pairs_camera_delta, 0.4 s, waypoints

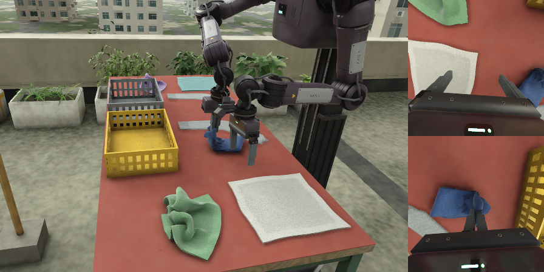R 39 -27 1149, -13 89 45, -95 1 -30, 4. L 118 55 961, -2 92 38, -36 -36 86, 110. Base. Camera 1391, 5 -88 -47

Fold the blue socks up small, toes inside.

R: position x=+8 y=+0 z=+1 rotation rx=-1.0 ry=-1.1 rz=+1.9 grip=-4 | L: position x=+0 y=+0 z=+0 rotation rx=+0.1 ry=-0.2 rz=-0.1 | base forward=+0 left=+0 turn_left=+0.0
